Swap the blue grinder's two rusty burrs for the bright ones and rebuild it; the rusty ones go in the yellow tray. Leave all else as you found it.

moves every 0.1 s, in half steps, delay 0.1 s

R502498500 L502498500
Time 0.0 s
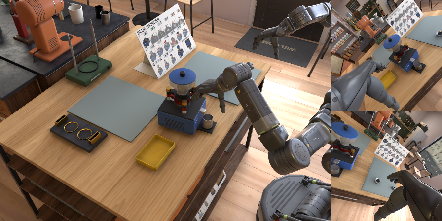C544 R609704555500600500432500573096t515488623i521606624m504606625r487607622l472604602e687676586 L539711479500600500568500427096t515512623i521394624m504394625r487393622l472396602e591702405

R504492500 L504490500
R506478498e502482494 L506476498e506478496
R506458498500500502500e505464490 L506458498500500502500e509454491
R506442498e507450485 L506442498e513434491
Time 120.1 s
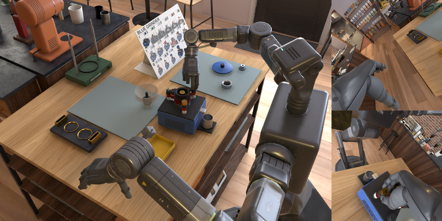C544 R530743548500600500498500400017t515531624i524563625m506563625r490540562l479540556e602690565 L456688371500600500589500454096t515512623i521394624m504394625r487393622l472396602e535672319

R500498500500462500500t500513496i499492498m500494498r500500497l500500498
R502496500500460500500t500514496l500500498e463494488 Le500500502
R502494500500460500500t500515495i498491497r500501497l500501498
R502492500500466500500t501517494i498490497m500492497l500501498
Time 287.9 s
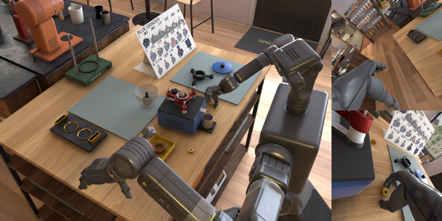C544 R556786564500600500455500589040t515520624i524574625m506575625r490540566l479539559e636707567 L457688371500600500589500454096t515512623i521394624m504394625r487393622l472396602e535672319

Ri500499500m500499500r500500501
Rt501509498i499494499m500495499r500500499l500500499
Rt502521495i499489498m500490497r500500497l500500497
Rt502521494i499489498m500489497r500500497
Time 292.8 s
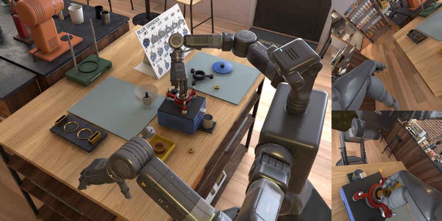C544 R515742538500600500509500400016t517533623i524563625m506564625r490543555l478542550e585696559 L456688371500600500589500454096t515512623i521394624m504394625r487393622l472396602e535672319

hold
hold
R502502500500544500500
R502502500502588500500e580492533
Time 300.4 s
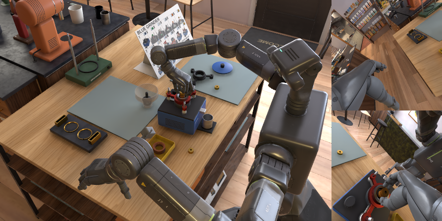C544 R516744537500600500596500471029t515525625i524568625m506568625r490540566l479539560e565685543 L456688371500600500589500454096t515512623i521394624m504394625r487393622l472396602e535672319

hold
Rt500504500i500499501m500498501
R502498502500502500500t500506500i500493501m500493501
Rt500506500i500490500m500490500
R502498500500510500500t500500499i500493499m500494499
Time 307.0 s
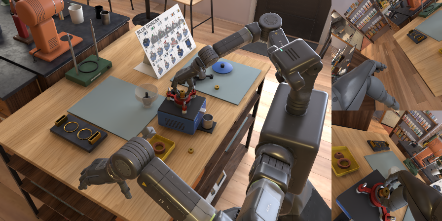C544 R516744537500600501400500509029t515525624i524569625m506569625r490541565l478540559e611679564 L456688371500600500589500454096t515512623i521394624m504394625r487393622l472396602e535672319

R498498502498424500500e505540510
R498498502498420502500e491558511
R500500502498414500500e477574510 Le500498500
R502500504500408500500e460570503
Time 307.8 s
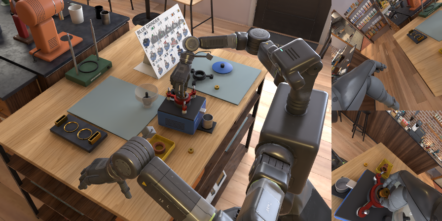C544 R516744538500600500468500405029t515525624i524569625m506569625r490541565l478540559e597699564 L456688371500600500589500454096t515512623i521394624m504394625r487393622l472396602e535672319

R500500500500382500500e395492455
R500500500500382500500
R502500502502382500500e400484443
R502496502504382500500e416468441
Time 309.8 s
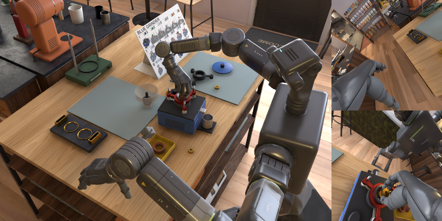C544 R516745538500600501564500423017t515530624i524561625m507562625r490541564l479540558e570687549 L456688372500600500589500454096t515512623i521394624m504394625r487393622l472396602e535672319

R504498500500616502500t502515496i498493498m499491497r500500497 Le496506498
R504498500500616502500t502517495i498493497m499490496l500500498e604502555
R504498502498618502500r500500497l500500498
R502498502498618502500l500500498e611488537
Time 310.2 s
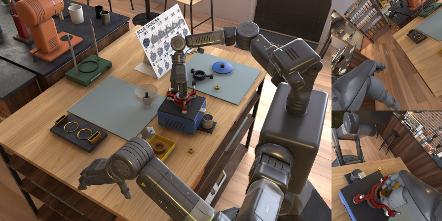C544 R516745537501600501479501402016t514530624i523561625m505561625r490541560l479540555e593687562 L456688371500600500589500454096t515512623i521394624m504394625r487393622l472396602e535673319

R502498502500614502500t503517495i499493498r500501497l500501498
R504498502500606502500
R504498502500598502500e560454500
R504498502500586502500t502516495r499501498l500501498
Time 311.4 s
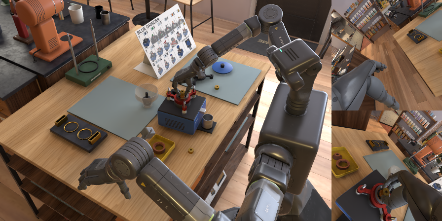C544 R516745537500600499405500530015t515532624i524562625m505562625r490542556l478541551e608669560 L456688371500600500589500454096t515512623i521394624m504394625r487393622l472396602e535673319

R504498502502604500500
R504498502502614500500t501515496i498491497r500501500
R502498502502618498500
R502498502502618498500
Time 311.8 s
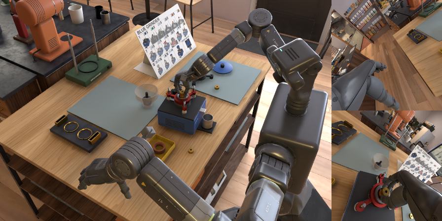C544 R516745537500600499450501586015t516531624i524562625m505562625r490543556l478541551e592671556 L456688371500600500589500454096t515512623i521394624m504394625r487393622l472396602e535672319

R504498502502616498500e404492446
R504498502502616500500
R504498502502616500500t499515495e422502447
R504498502502616500500
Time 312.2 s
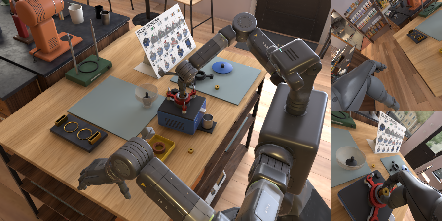C544 R515745537499600500527500596015t516531625i524562625m505561625r490543556l478541551e575671547 L456688371500600500589500454096t515512623i521394624m504394625r487393622l472396602e535672319

R506498502500616498500e443520462
R506498502500616498500e451516463
R506498500500606500500e462510468
R506496500500568500500
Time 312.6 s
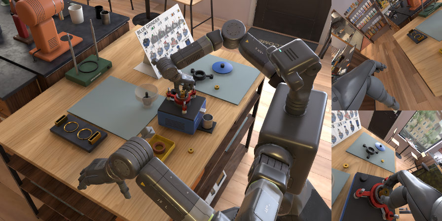C544 R516745538500600500582500557015t515530625i524561625m505560625r490543556l478541551e567673541 L456688371500600500589500454096t515512623i521394624m504394625r487393622l472396602e535672319

hold
Rt500517494i499494498m501492497
hold
R504498500t499517495m500493497
Rt499508498i499497499m499496498
Rt500500501i499500500m499500500
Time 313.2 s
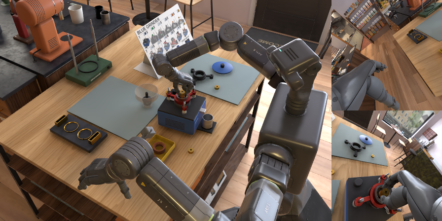C544 R516745538500600500592500538016t515530624i524561625m506561625r490543556l478541551e565674539 L456688371500600500589500454096t515512623i521394624m504394625r487393622l472396602e535673319

R504498500500470502500t500499500i500501500m500501500
R504498500500428502500t500499500i500502500m500502500
R502498500500396500500t500499500i500502500m500503500e533466514
R502498502500386500500t499497500i500503500m500504500
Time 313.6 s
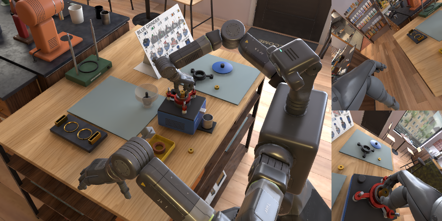C544 R516745537500600500577500564021t516527625i524563625m505562625r490543556l478541551e566673540 L456688371500600500589500454096t515512623i521394624m504394625r487393622l472396602e535673319

R502498502500386500500t499496499i500505500m500505500r500499504l501498502e552466527
R502498502500386500500t500498499m501504500l501498505
R502498500500388500500m501503500r500497504l501498505
R502498500498388500500t500501500i500501500r500499505e584516563
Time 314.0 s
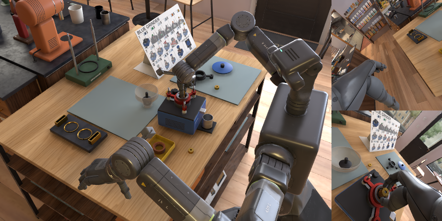C544 R516745537501600500510500600029t515524624i524568625m506568625r490542560l479539554e576666545 L456688371500600500589500454096t515512623i521394624m504394625r487393622l472396602e535672319

R502498502498386500500r500499505l500500502
R502498504500388502500r500501503l500500502e598526558
R502498502500388502500r500500502e602536553
R502500500498388500500l500500502
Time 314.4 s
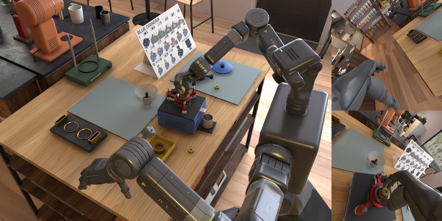C544 R516745537501600500437500577029t515525624i524568625m506569625r490541565l479539558e593670556 L456688371500600500589500454096t515512623i521394624m504394625r487393622l472396602e535672319

R502500502498394500500
R500498504498404502500
R500498504498414502500
R500498504498420502500
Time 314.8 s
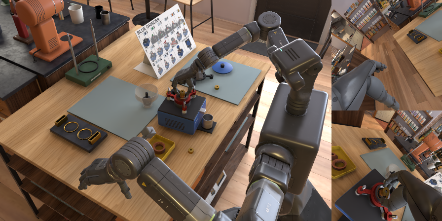C544 R516745537501600501402501518029t515525624i524568625m506569625r490540566l478539559e609678564 L456688371500600500589500454096t515512623i521394624m504394625r487393622l472396602e535673319

R500498504498422502500
R500500502498422500500e503550512
R500500502500420500500e487572513
R500500502500414500500e472580508 Le500500500
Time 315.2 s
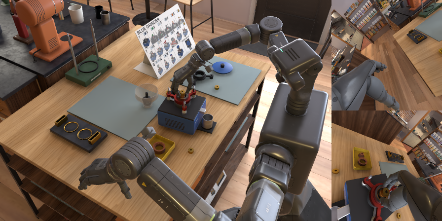C544 R516744537500600500406500466029t515525624i524568625m506569625r490540566l478539559e613684566 L456688371500600500589500454096t515512623i521394624m504394625r487393622l472396602e535673319

R500500504500406500500
R500500502498396500500
R500498500500388500500
R500500500500384500500
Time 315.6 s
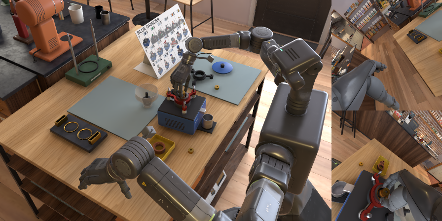C544 R516745538500600500454500411029t515525624i524568625m506569625r490540566l478539559e600697565 L456688371500600500589500454096t515512623i521394624m504394625r487393622l472396602e535673319

R500500500500384500500e397506463
R502500500500386500500e395490455
R502498500500386500500
R502496502502386500500e406486444
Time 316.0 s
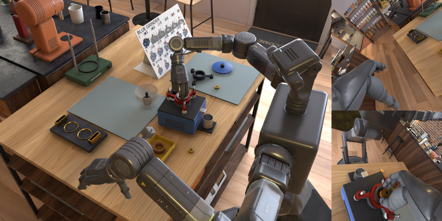C544 R516745537499600499531499405029t515525624i524568625m506569625r490540566l478539559e581697557 L456688371500600500589500454096t515512623i521394624m504394625r487393622l472396602e535672319

R502500502502386500500e416468441
R500498502504386500500e434448442
R502496502504404500500e451442451
R504496504504446500500
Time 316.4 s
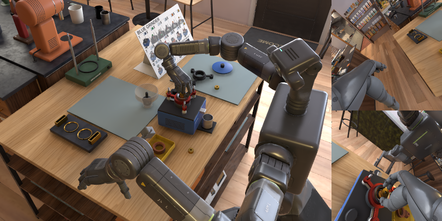C544 R516745537500600499583500444029t515525624i524568625m506569625r490540566l478539559e569693549 L456688371500600500589500454096t515512623i521394624m504394625r487393622l472396602e535672319

R504494506502480500500
hold
hold
R500500500502502500500t500502500i500499500m500498500
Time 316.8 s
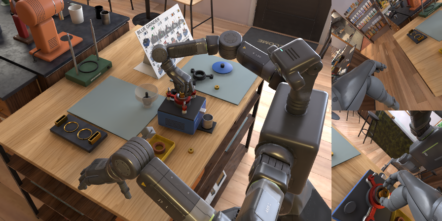C544 R516745538500600499591500458029t515525624i524568625m506569625r490540566l478539559e567688546 L456688372500600500589500454096t515512623i521394624m504394625r487393622l472396602e535672319

Rt500508500i500493500m500493500
Rt500504500i500497500m500498500
R504498502500510500500t500506499i499498500m500498500
R504498502500546500500t501511497i499498499m500497498r500500497l501501498e515502515
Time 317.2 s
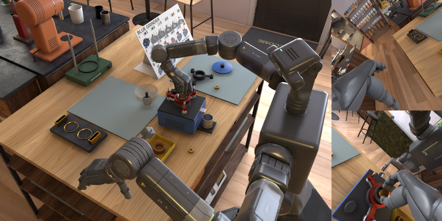C544 R516745537500600500590500457021t515528625i524564625m506565625r490540566l478539559e566689545 L456688371500600500589500454096t515512623i521394624m504394625r487393622l472396602e535672319

R504498502500584502500t501516495i499494498m499494497
R506498502500608500500r500500497l501501497e561502548
R506498502498614500500t503516495i499493498m500495498r500500497
R506496500498616500500m500495499l500500498e590490556
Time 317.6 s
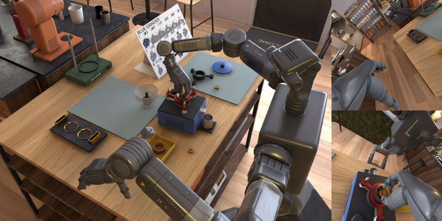C544 R515745538500600501554501416016t513531624i523563624m506562623r490540562l479540556e572689551 L456688371500600500589500454096t515512623i521394624m504394625r487393622l472396602e535673319

R506496500500616502500t505515496r500500497l500500498
R506496500500616500500l500500498e605482545
R506498500498616500500r500501497l500501498
R506498500498616502500l500501498e604478529
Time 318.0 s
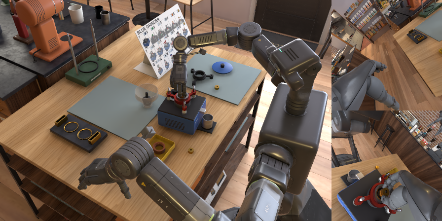C544 R516745538501600501479501402016t513531624i523563625m506562624r490540559l479540554e590687561 L456688371500600500589500454096t515512623i521394624m504394625r487393622l472396602e535673319

R506498500498614502500
R506498498498604502500r500501498l500501498e571458505
R504498498498594502500
R504498498500582502500
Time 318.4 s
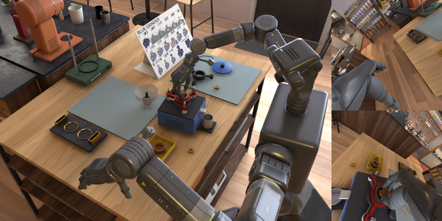C544 R516745538501600500419501442016t513532624i523564625m506562624r490542557l478542551e607682564 L456688371500600500589500454096t515512623i521394624m504394625r487393622l472396602e535672319

R504496498500574502500i499492498m500494498r499502499e511430477
R504498498500568500500e498430474
R504498498500564500500e493454480
R504498498500566500500e491486493
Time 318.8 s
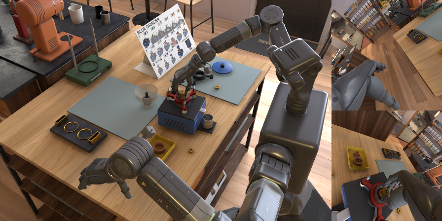C544 R516745538500600500400500493016t514532624i524564625m506563625r490543556l478542551e610668560 L456688371500600500589500454096t515512623i521394624m504394625r487393622l472396602e535672319

R502498498500572500500e486514503
R502498498500576500500e479530509
R502498500500586500500e460542509
R502498500500602500500
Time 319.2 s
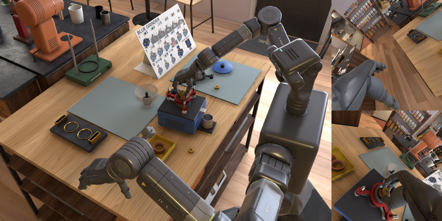C544 R516745538501600500406501535016t514532624i524564625m506563625r490543556l478542551e608670561 L456688371500600500589500454096t515512623i521394624m504394625r487393622l472396602e535673319

R500498500502612500500
R500498500502616500500
R500498500502614500500
R500498502502614500500
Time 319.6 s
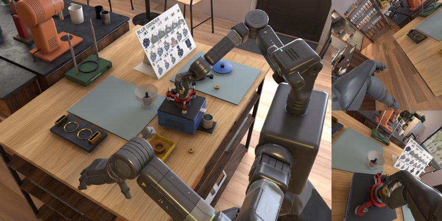C544 R516745537500600499464501593016t515532624i524564625m506562624r490543556l478542551e589672555 L456688371500600500589500454096t515512623i521394624m504394625r487393622l472396602e535672319

R502498502502614500500e412496448
R502498502500614500500e420496445
R502498504500614500500
R502498504500614498500e441518460
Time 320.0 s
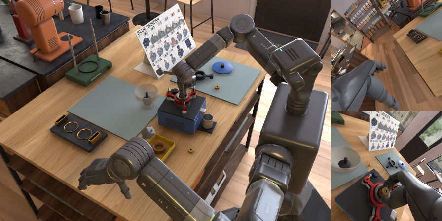C544 R516745537499600500530500595016t515532624i524563625m506561624r490543556l478542551e576671548 L456688371500600500589500454096t515512623i521394624m504394625r487393622l472396602e535672319

R502498504500614498500e447514459
R504498504500614498500e457508463
R504498504500584500500
R504498504500544500500
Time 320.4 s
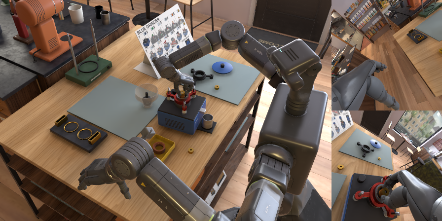C544 R516745537500600500587500549016t515531624i524563625m506561624r490543556l478542551e566674540 L456688371500600500589500454096t515512623i521394624m504394625r487393622l472396602e535672319

hold
hold
hold
R504498504500498500500t502510497i499495499m500497499
R504498504500490500500t501502500i500499500m500499500
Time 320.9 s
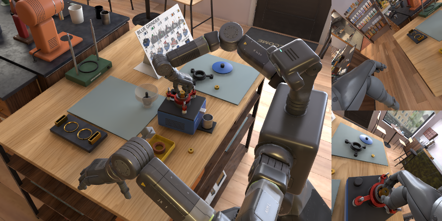C544 R516745537500600500592500539016t514531624i524563625m506561624r490543556l478542551e565675539 L456688371500600500589500454096t515512623i521394624m504394625r487393622l472396602e535672319

R504498504500452500500t500499500i500501500m500501500
R504498502500412500500t500499500i500502500m500502500e525468508
R504498502500386500500t500499500i500502500m500503500
R504498502500382500500t500499500i500503500m500503500
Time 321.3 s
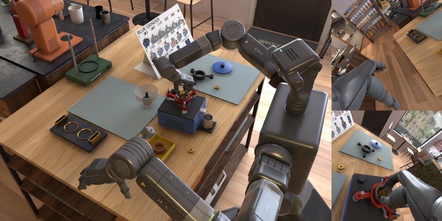C544 R516745538500600500570500571021t515528625i524564625m506563624r490543556l478542551e569670541 L456688371500600500589500454096t515512623i521394624m504394625r487393622l472396602e535672319

R504498500500380500500t499498499i500503500m500503500e560472534
R502496500500382502500t499498499i500502500
R502498500500380500500m500502500r500499502l500499501e584502557
R502498502500380500500t500499500i500501500m500502500r501496504l501498505
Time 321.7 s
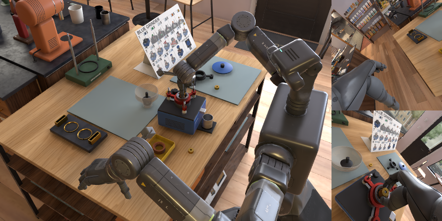C544 R516745537500600500496500600026t514525624i524567625m506566624r490543556l478542551e583667550 L456688371500600500589500454096t515512623i521394624m504394625r487393622l472396602e535672319

R502500502498382500500r500499505l500499503
R502498500498384502500i500501500m500502501r500499503l501499505
R502498500498386502500r500501504l501499504e602552551
R502498502500390502500
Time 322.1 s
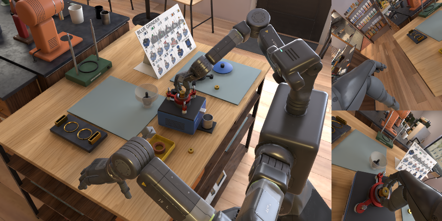C544 R516745537501600500432501573028t514525624i524568625m506568625r490541560l478540555e597671559 L456688371500600500589500454096t515512623i521394624m504394625r487393622l472396602e535672319

R500498504500400502500t501500500r500501503l500500502
R500498504498410500500r500500502
R500498504498420500500l500500501
R498500504498422500500r500499501
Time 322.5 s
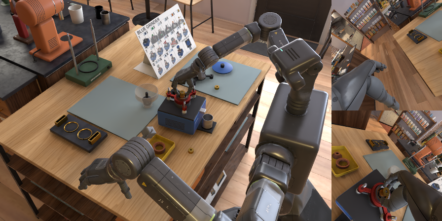C544 R516745537501600501400501504029t515525624i524569625m506569625r490541565l478540559e612680565 L456688371500600500589500454096t515512623i521394624m504394625r487393622l472396602e535673319

R498500504498424502500r500499501e505550512
R500498504498424502500e495564512
R502500504498444502500
R500498502498472500500
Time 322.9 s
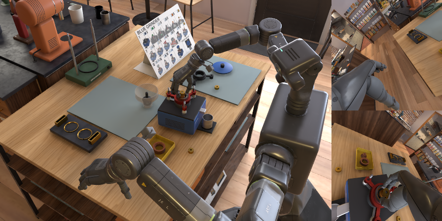C544 R516745537500600500411500455029t515525624i524569625m506569625r490540566l478539559e612690567 L456688371500600500589500454096t515512623i521394624m504394625r487393622l472396602e535672318

R500500500500492500500
hold
hold
hold
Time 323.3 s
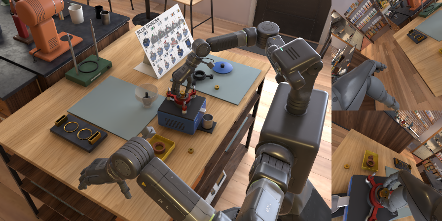C544 R516745537500600500414500449029t515525624i524569625m506569625r490540566l479539559e611690567 L456688371500600500589500454096t515512623i521394624m504394625r487393622l472396602e535672319

hold
hold
R502500502
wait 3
R500500502500502500500t500503500i500497500m500496500
Rt500508500i500491500m500490500
R500498502500502500500t500501500i500499500m500499500
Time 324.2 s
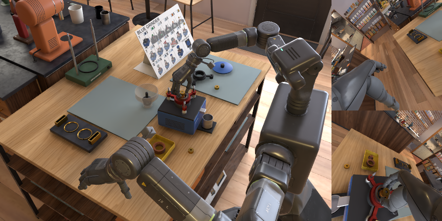C544 R516745537500600500414500449028t515525624i524568625m506568625r490540566l479539559e611691567 L456688371500600500589500454096t515512623i521394624m504394625r487393622l472396602e535672319

R502498500500508500500t500506499i500498499m500498498r500500499l500500499
R502498502500534500500t501511497i499496498m500496497r500500497l501500497
R502498502500562500500t501516495i499492498m500492497
R502498500500576500500t502514496i499492498r500500497l501501497
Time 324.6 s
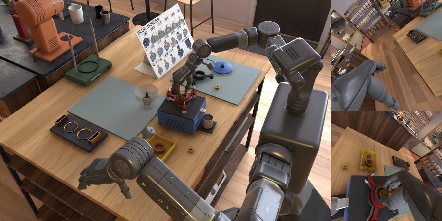C544 R516745538500600500407500463017t515531623i524564625m506564624r490540564l479539557e613689567 L456688371500600500589500454096t515512623i521394624m504394625r487393622l472396602e535672319

R502498500500580500500r500500497
R500498500500582500500l500500498
R500498500500588500500m500493497r500500497l500500498
R500498500500598500500i498492498l500500498
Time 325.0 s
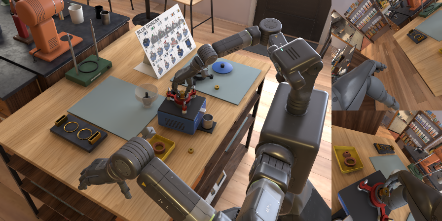C544 R516745537500600500400500509016t515532623i524564625m506563625r490540561l479540555e612686566 L456688371500600500589500454096t515512623i521394624m504394625r487393622l472396602e535672318

R500498502500608500500r500501497l500501498
R500498502500616500500
R500498502500618500500e397482463
R502500502500620500500m499494498r499501499l500501498
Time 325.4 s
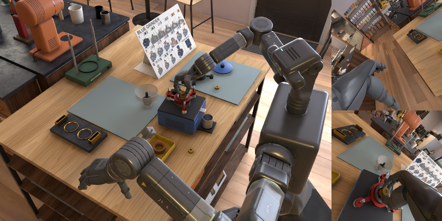C544 R516745537500600500430500572017t515532624i524564625m506563624r490541557l479541552e599683563 L456688371500600500589500454096t515512623i521394624m504394625r487393622l472396602e535672319

R502498502502622500500e398486449
R502500502500620498500e406474440
R502500504500620498500r500502499e415462433
R504498504500618498500e427460433
